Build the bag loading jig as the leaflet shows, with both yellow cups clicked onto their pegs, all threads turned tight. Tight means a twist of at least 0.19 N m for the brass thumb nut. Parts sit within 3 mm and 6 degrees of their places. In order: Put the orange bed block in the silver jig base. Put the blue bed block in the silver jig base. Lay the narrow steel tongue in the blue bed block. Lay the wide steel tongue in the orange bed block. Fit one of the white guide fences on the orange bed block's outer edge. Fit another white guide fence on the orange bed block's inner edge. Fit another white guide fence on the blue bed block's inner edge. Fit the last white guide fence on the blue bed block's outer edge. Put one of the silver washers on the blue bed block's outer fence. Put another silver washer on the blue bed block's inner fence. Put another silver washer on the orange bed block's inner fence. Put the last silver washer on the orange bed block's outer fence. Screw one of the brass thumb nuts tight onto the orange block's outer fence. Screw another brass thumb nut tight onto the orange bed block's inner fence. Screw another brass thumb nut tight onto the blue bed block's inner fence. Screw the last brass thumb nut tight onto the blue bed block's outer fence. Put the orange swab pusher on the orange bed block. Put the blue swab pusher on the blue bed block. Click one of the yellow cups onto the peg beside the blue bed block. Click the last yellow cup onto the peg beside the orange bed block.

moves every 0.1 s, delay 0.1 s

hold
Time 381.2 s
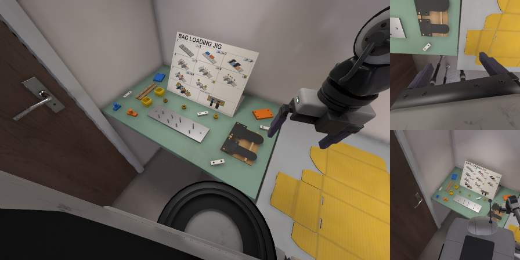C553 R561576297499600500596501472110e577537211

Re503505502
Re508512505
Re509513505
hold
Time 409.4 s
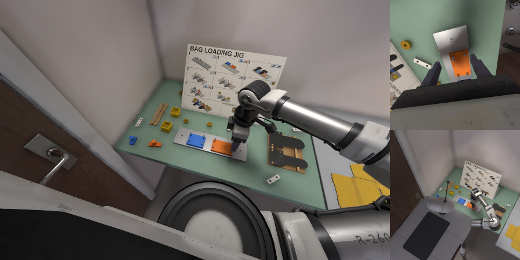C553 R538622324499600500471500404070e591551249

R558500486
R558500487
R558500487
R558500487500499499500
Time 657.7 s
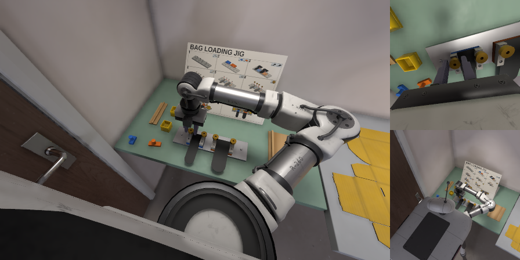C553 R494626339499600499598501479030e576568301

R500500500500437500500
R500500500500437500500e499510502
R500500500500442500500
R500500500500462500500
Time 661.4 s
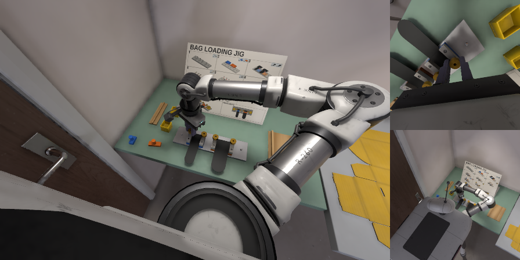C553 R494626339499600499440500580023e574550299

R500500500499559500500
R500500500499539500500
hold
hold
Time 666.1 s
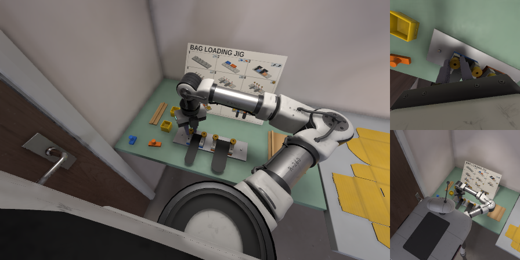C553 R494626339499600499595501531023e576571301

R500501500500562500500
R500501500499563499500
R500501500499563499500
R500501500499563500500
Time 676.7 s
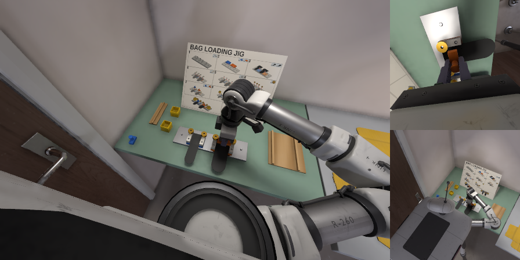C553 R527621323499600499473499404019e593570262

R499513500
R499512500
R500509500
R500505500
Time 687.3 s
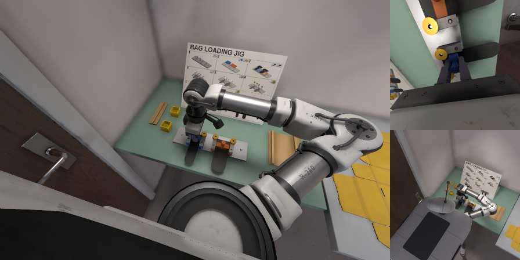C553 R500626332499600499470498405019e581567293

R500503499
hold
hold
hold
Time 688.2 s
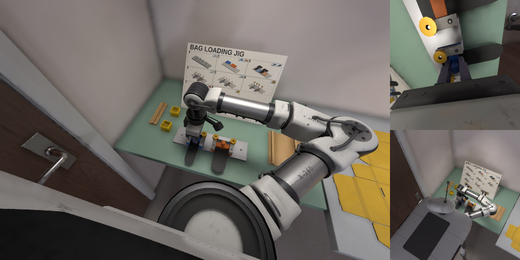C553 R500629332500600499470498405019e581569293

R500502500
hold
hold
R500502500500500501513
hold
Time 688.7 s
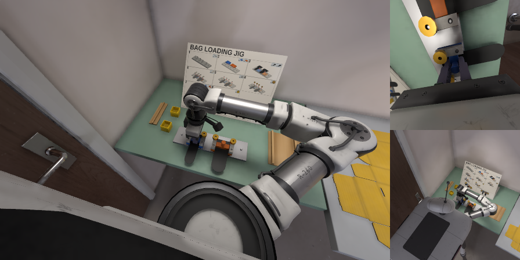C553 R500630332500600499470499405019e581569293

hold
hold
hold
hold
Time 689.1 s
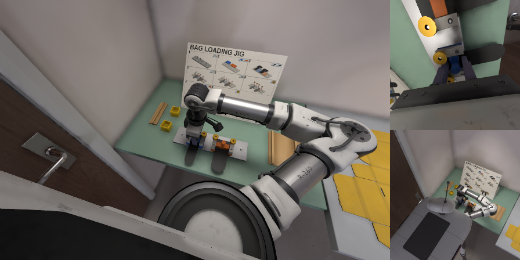C553 R500630332499600499470498405032e581570293

hold
hold
R500493500500500500522
R500486500
R500478500
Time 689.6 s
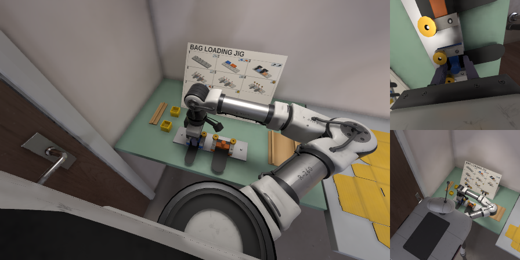C553 R500630332499600499470498405046e581569293

R498474501
R490478506
R480485512500501500500
R466492520500502500500
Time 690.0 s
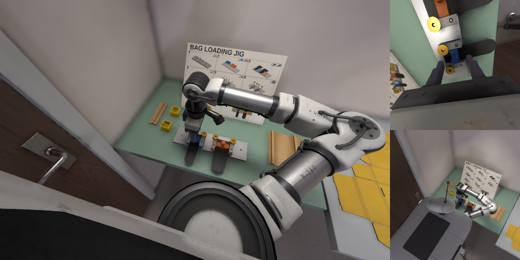C553 R498620333499600499470499405054e580564294

R455495526500502500500
R448498530500502500500
R448500530500503500500
R454501527e459503536
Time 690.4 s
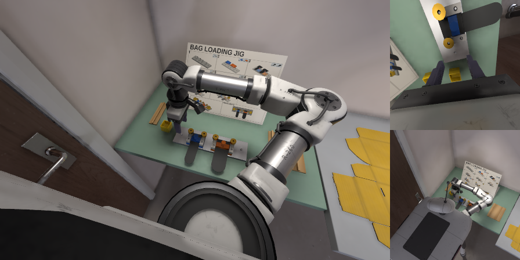C553 R482618342499600498468498405054e566561311

R462502522500502501500e465504527
R476504514
R488504507501501500500
R496503503
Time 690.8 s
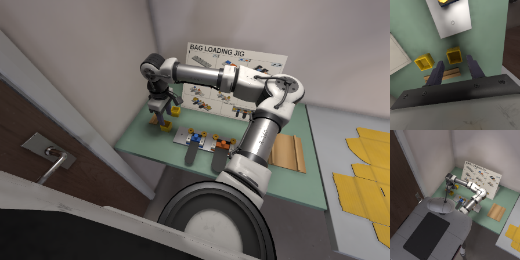C553 R466619351499600498465497406054e552562323

R499502501
hold
hold
hold
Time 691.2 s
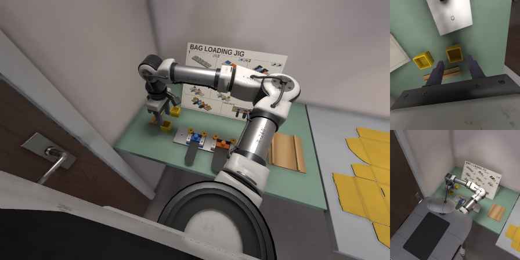C553 R465620352499600499465499407054e551562324

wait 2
R500505500
R500510500
R500518500500501500500
R500523500
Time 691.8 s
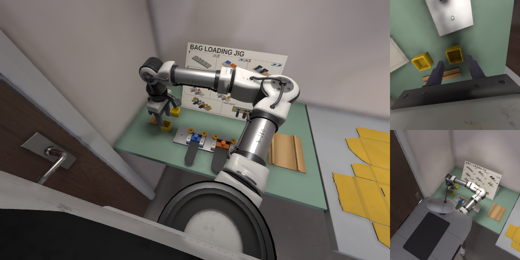C553 R465621352499600499465499406054e551563324

R500524500
R500522501
R500517500
R500512500
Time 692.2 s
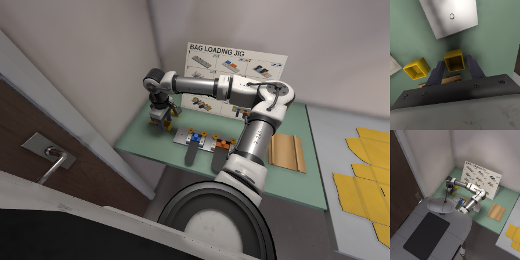C553 R465631352499600499464499407054e551567324

R500506500
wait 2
R500500500
R500500500500501500460
R500500500500501500460
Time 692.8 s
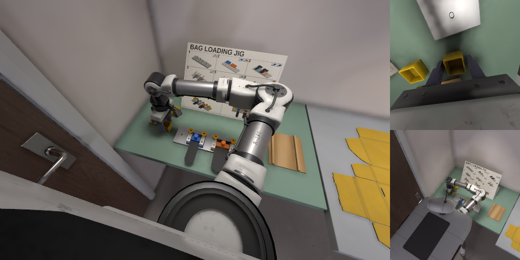C553 R465634352499600499464499407054e551569324

R500500500500500500460
hold
R500500500500500500460
R500500500500500500490
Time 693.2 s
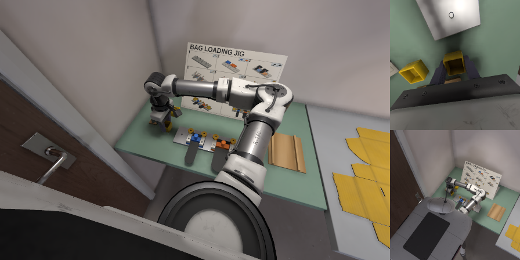C553 R465634352499600499463499407040e551569324

R500500500500500500490
R500500500500500500490
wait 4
R500493500
R500484500
R500471500
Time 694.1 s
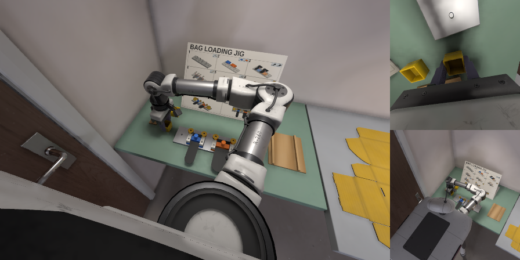C553 R465633352499600499463499407039e551568324

R500462499
R502462498
R507469496500499500500
R520480489499498500500
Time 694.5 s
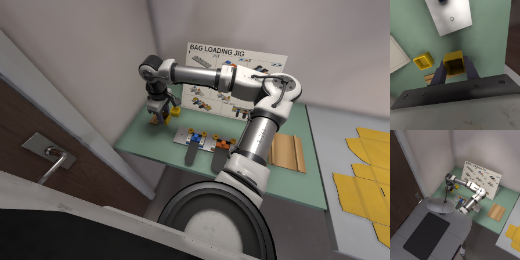C553 R465620352499600499463499407039e551561323

R533489481500497500500e532500477
R540497477500497500500
R538502478500497500500
R525506485499497500500
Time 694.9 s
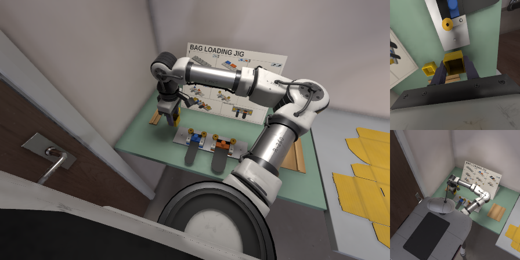C553 R479614344499600499467499406039e562560315

R513507492
R504506498
R501503500
hold
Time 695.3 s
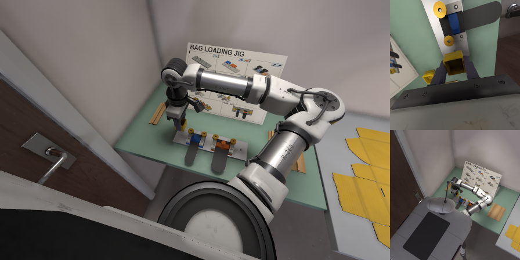C553 R484617341499600499469498405039e569562309

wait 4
R498503500
R497507500
R497513500
R499519500
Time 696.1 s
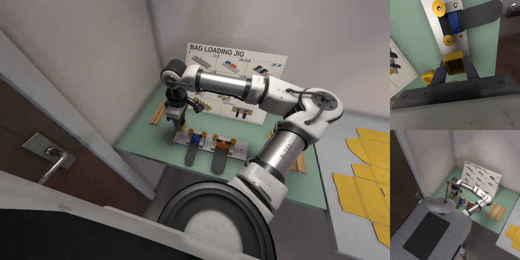C553 R483617341499600498469498405039e568563310

R500522500
R500521500
R500516500
R500511500
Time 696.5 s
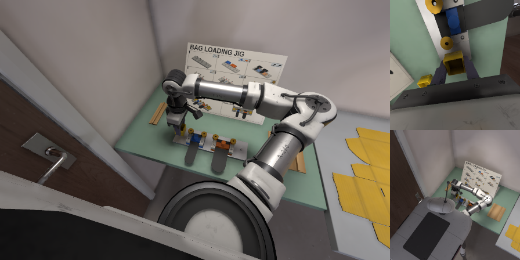C553 R483626341499600498469498405039e568566310

R500507500
R500505500
hold
hold
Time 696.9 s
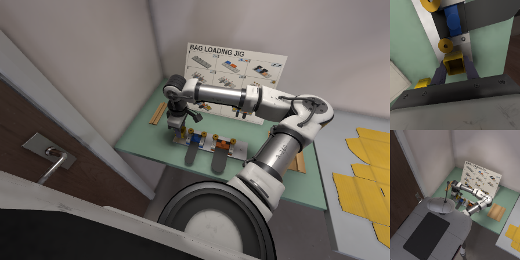C553 R483629341499600499469498405039e568568311

R500505500
R500507500
R500510500
R500514500
R500516500
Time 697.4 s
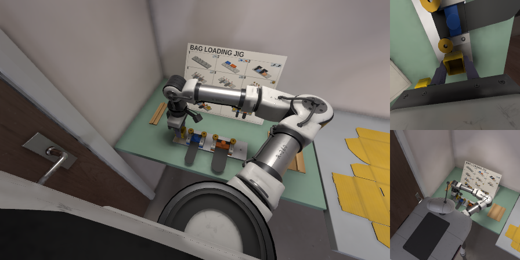C553 R483630342499600499469499405039e568568311

R500518500
R500519500
hold
hold
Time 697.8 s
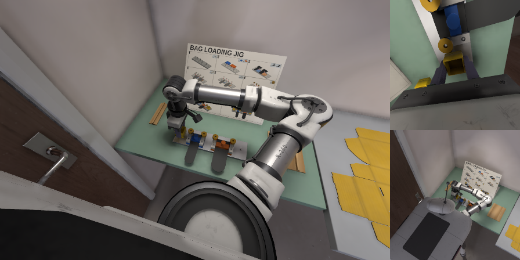C553 R483630342499600500469499405039e568568312

R500515500
R500512500
R500508500
R500504500
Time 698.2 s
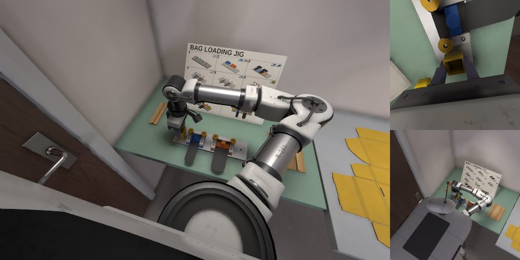C553 R483630342499600499469499405039e568568311

R500501500
R500499500500500500500
R500498500
hold
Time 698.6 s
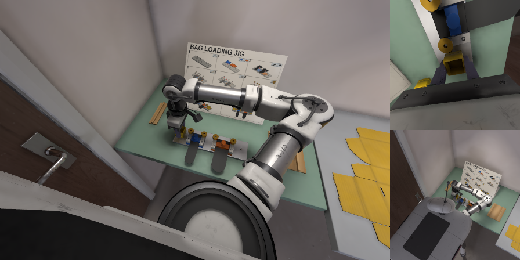C553 R483629341499600499469499405039e568567311

hold
hold
R500497500
R500493500
R500492500
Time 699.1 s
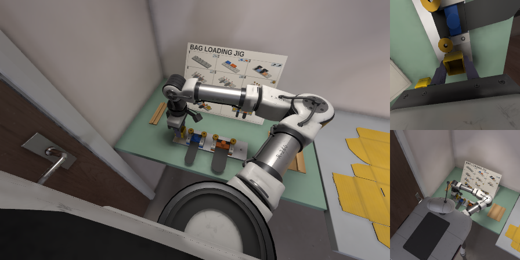C553 R483629341499600499469499405039e568567311

R500493500
R500496500
R500498500
R500499500
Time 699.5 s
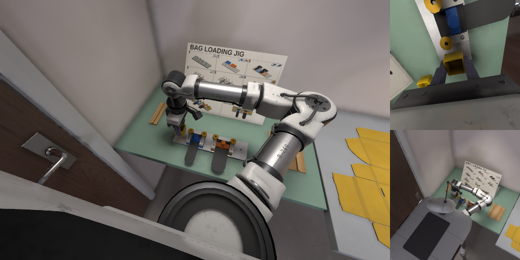C553 R483626341499600499469499405039e568565310

hold
hold
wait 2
R501504500
R502507499
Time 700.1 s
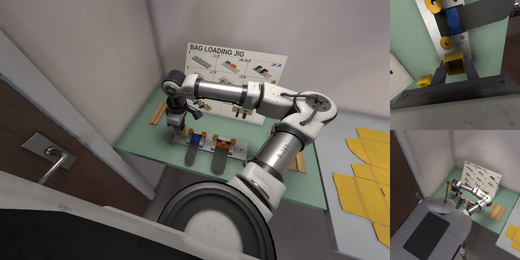C553 R483625341499600499469499405039e568565310

R502509499
R501508500
R500507500
R500505500
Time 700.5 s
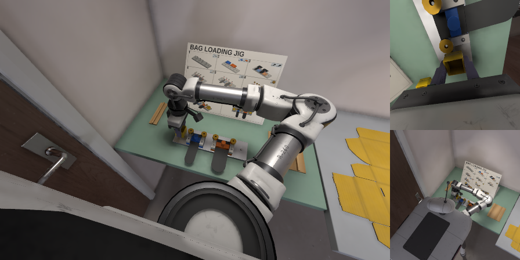C553 R483629341499600499469499405039e568567310

hold
hold
hold
R500503500
R500505500
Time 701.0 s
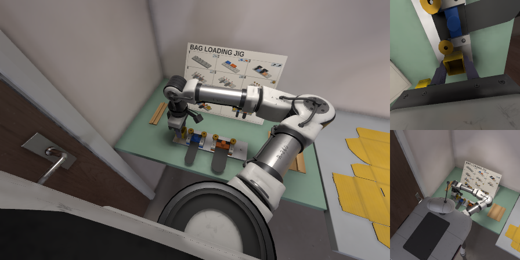C553 R483630341499600499469499405039e568567310

R499507500
R499507500
R499509500
R499512500
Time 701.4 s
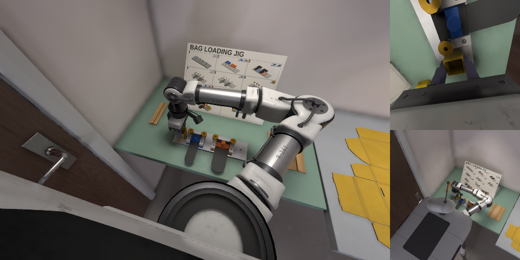C553 R483631341499600499469499405039e568568310

R499514500
R499516500
hold
hold
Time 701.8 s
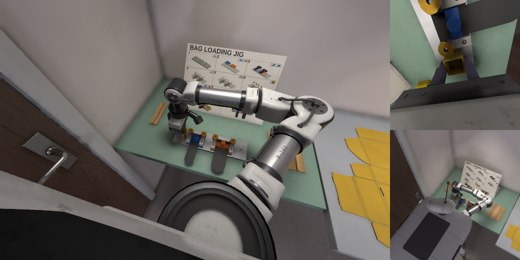C553 R483632342499600500469499405039e568569311

R499511500
R499507500
R499503500e499504501
R498499500
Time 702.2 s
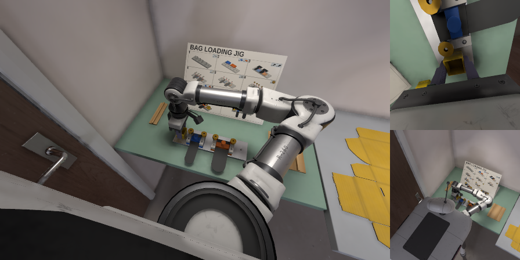C553 R484631341499600499469499405039e568568310

hold
R498498500
hold
hold
R499498500499499500515
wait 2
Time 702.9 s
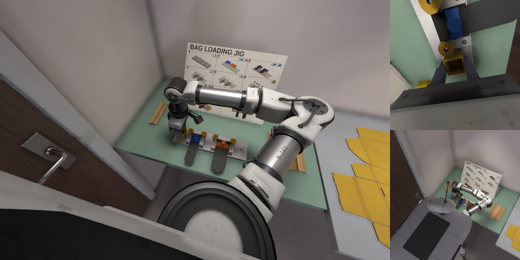C553 R484631341499600499469499405039e569569310

hold
hold
hold
R500501500
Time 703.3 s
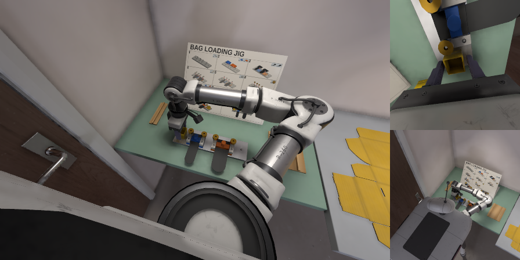C553 R483631341499600499470499405054e568568310

hold
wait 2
R500494500
R500487500
R500478500
